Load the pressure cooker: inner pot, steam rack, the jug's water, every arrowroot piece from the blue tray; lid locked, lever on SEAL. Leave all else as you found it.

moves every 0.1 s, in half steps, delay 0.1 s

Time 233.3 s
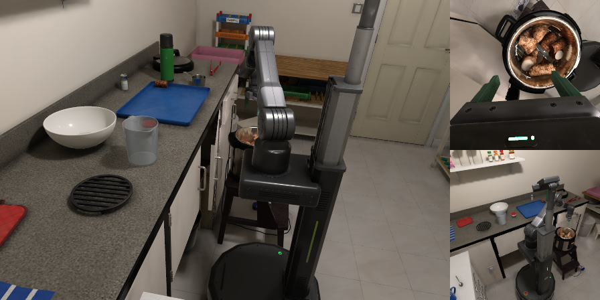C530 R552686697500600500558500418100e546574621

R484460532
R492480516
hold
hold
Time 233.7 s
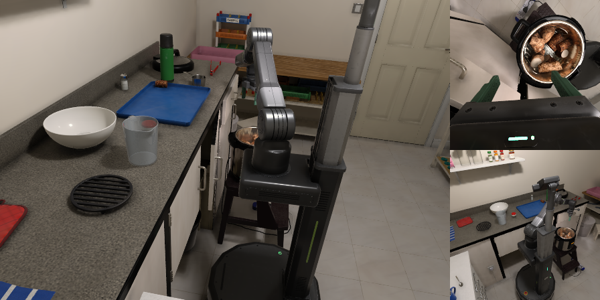C530 R549679703500600500558500418100e545576622

hold
hold
R500498498
R498498498
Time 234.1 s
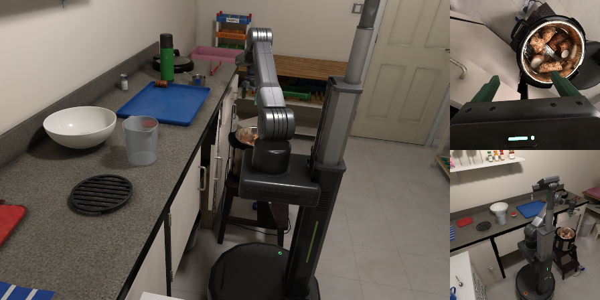C530 R549679703500600500558500418100e545575622

hold
hold
hold
R486480492500498500497
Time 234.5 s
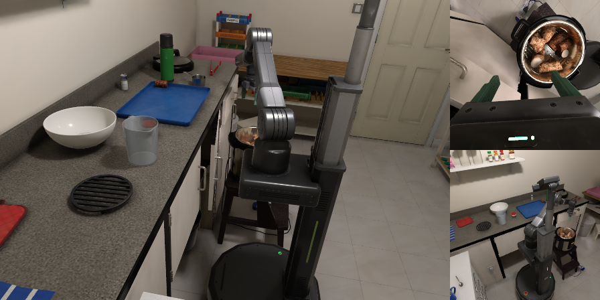C530 R549679703500600500558500418100e545575622

R470456484502496498500
R452432478506492496500
R438416472506486494497
R426408470508482492500
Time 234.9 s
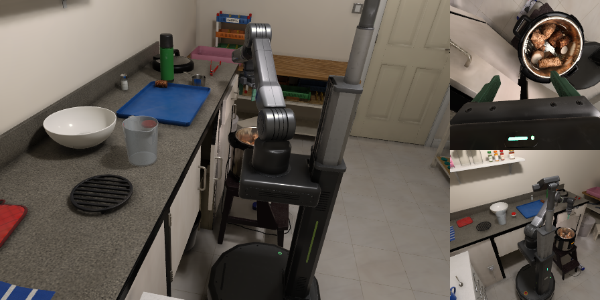C530 R541668700502600503562501421094e540566614

R414412468510478490497
R398426468510474488500
R386444473512472488497
R380458477514470488500
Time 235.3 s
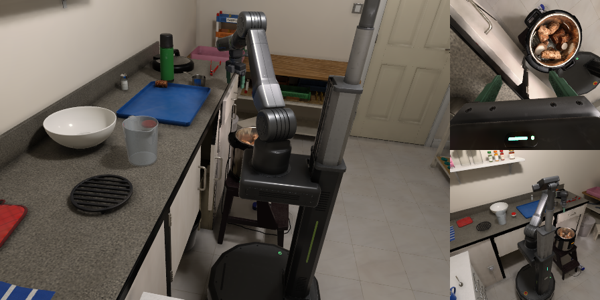C530 R520650694509599511575501434088e529556601

R376468479514468488497
R374478481516468490500
R372486487516468492497
R370492491516468492500
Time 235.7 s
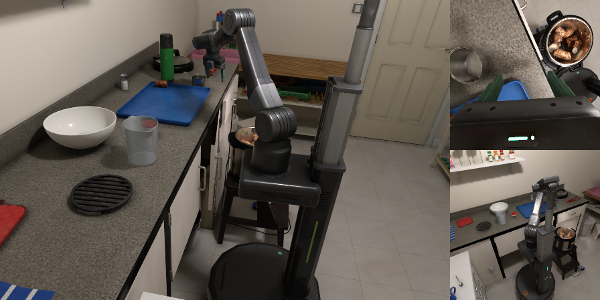C530 R492644689513596526589500454082e516555594

R368496493518470494500
R366496495518472496500
R368496497516472496500
R368498497514474498500
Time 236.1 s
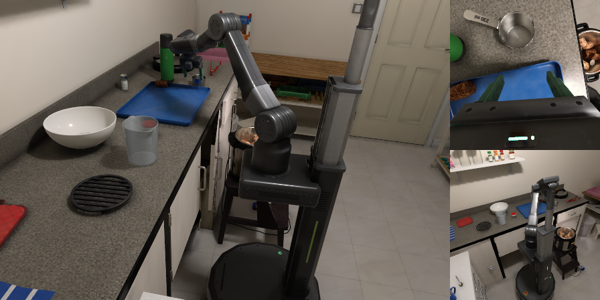C530 R462643688510591540597500475082e502563591

R370498497514478498500
R380502497512482500500
R396506497508486500500
R424504496506492500500
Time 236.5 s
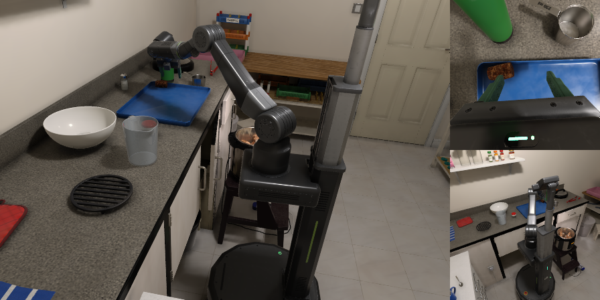C530 R434644687505587549600500491082e488576590

R450504496504494502500
R478502498
R496500498
hold
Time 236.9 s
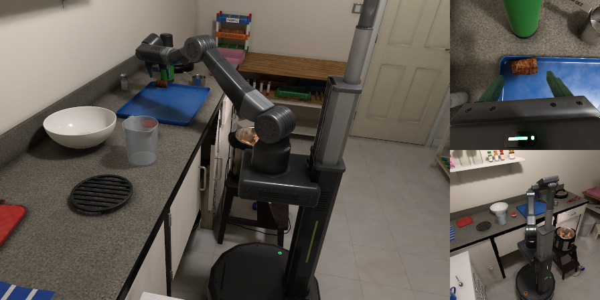C530 R425645687503586551600500495082e484581590

hold
hold
hold
R504496498
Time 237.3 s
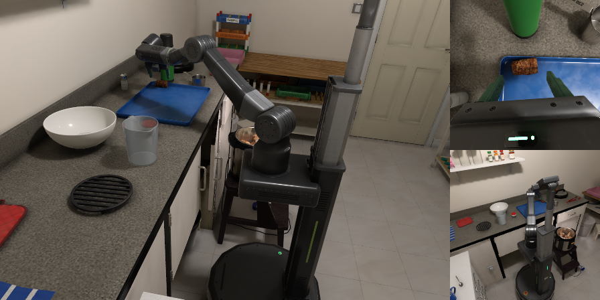C530 R425645687502586551600500495082e484581590

hold
hold
R502496496
hold
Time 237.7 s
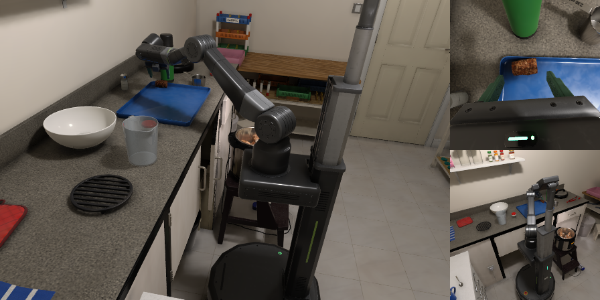C530 R425645687502586551600500495082e485581590

R502500500
R502518510
R504536522
R504548530
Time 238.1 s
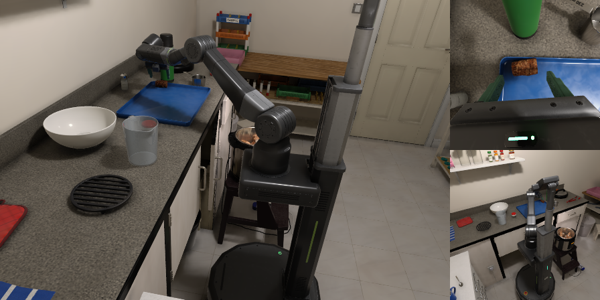C530 R425648689502586551600500495082e484585592

R504550530
R504542524
R504528516
R502512506
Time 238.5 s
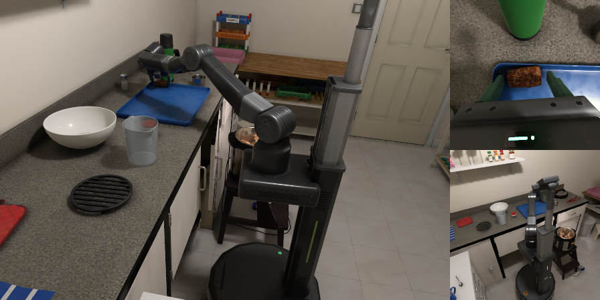C530 R425658696502586551600500495082e482594596

R502502500
hold
R502498498500500500497
hold
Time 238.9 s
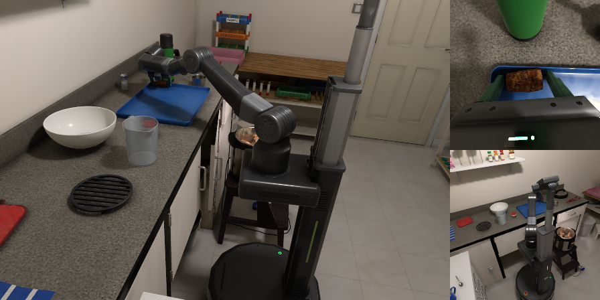C530 R425659696502586551600500495082e482594597

hold
hold
R502496496500500500497
hold
